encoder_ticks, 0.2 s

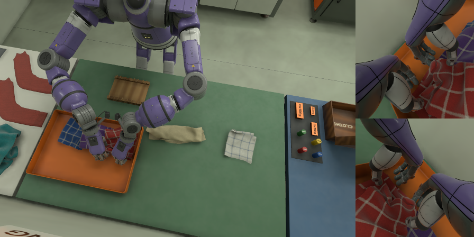R joints 94 32 -75 85 51 -58 34, 620 -83 38, -4 0 -100, 93 36 -3, 32, tips 15 23 124, 21 70 125, 4 70 125, -12 71 121. L joints 106 22 -95 79 56 -51 46, 621 4 37, -3 0 -100, -92 39 3, 32, tips 15 -23 124, 21 -71 126, 4 -70 126, -13 -71 122. Torso joints 400. Base. Camera 784 270 971, -38 -5 -93, -17 99 2
3118,2417,1191,3010,2632,1387,2438,32,15,23,124,21,70,125,4,70,125,-12,71,121,3259,2297,969,2944,2682,1465,2575,32,15,-23,124,21,-71,126,4,-70,126,-13,-71,122,400,0,0,2048

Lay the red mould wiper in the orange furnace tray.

3129,2427,1199,3030,2641,1367,2439,32,15,23,124,21,71,125,4,70,125,-13,70,122,3273,2305,978,2963,2691,1446,2575,33,15,-23,124,21,-71,126,4,-70,125,-13,-71,122,400,0,0,2048
